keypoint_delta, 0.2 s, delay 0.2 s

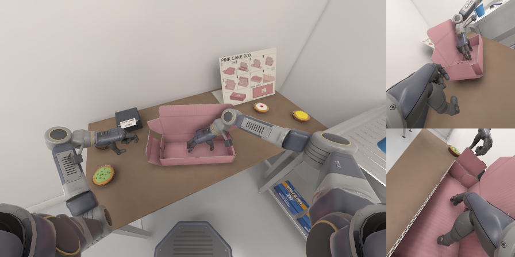R 39 613 379, -3 100 -2, -100 -3 -4, 96, tips 16 -7 123, 24 106 124, 6 102 126, -10 40 66, -21 39 60. L -275 532 340, 37 92 9, -78 36 -51, 29, tips 16 -17 109, 16 -78 112, 6 -43 78, -10 -40 66, -21 -39 59. Base. Head 0 50. Camera 629, 0 77 64, 100 0 0

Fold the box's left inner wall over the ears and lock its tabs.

R497517499505495497514503495t498500500i500500500m501513499r500500500l501500499 L499501502449524464553475533t501528514i506474512m500438547r500500500l500500500 B500500500 E501500
